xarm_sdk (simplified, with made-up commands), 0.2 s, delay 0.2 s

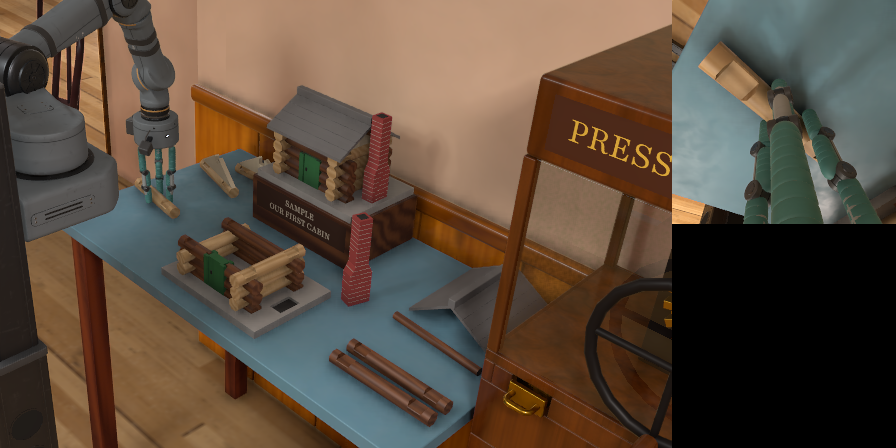R 469 259 22, 0 -1 -100, 99 -15 0, 39. Base. Camera -585 -1221 997, 65 57 -50, 69 -73 7
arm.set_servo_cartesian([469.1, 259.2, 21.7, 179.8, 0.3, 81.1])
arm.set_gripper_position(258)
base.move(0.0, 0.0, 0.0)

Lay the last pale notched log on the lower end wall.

arm.set_servo_cartesian([462.1, 231.5, 55.8, 180.1, 0.1, 73.7])
arm.set_gripper_position(192)
base.move(0.0, 0.1, 0.0)
